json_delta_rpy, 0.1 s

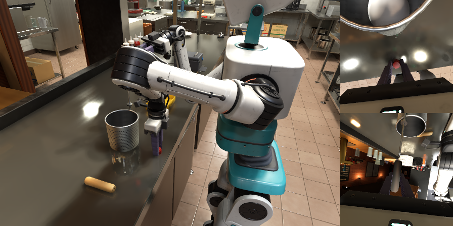R 502 -8 352, 56 79 -26, -82 58 0, 26. L 358 85 14, 0 0 -100, -11 -99 0, 28. Base. Camera 147 754 620, 20 -83 -52, -97 -24 2

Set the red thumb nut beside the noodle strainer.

{"right": {"grip": 0.00}, "left": {"grip": 0.41}}
